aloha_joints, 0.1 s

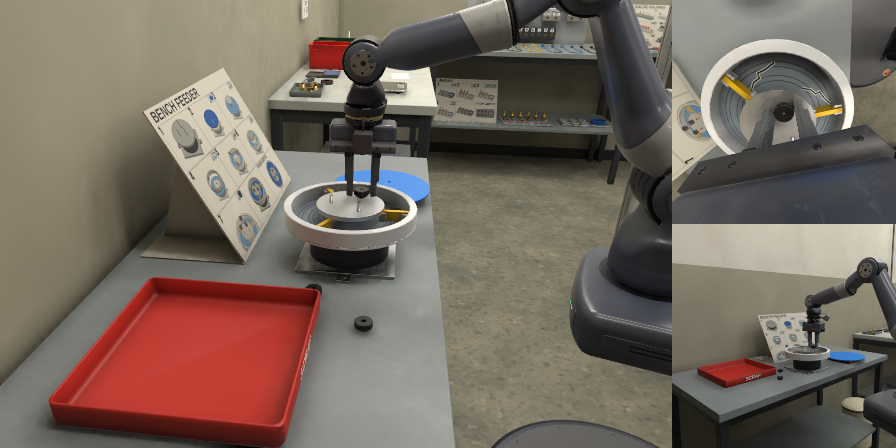R joints -16 38 68 0 74 85, 556 141 118, 0 0 -100, -94 -35 0, 31. Torso joints 455. Camera 216 1001 479, 37 -83 -42, -91 -42 1
[-0.276, 0.665, 1.190, 0.000, 1.289, 1.486, 0.28, 0.455]

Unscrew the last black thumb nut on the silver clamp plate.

[-0.276, 0.666, 1.188, 0.002, 1.290, 2.000, 0.28, 0.455]
